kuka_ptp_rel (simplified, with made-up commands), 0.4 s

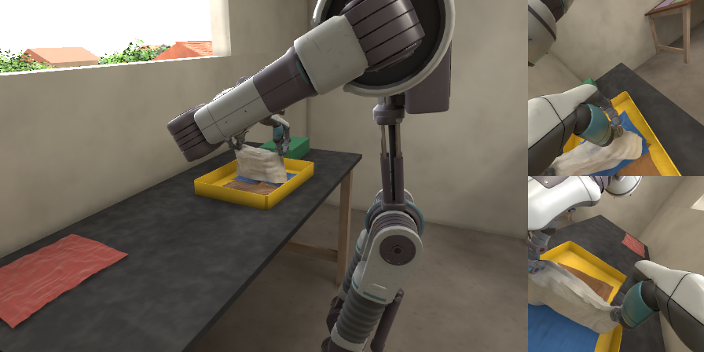R joints 40 74 -46 93 112 -65 -73, 541 -471 156, 0 1 -100, 24 97 1, 0, tips 18 44 152, 26 61 154, 6 69 152. L joints 68 -6 -89 91 68 -58 -10, 350 -425 155, -1 0 -100, 25 97 0, 0, tips 26 -57 151, 30 -77 153, 5 -61 155. Torso joints 570. Base. Camera -4 922 565, 28 -90 -35, -96 -29 -3

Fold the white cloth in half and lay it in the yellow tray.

R: PTP_REL {A1 -1.75, A2 -0.27, A3 0.10, A4 -2.99, A5 1.10, A6 0.23, A7 -3.87}
R: GRIP(0.2)
L: PTP_REL {A1 -1.55, A2 -2.41, A3 -1.10, A4 -3.83, A5 -0.91, A6 1.38, A7 -1.16}
L: GRIP(0.2)
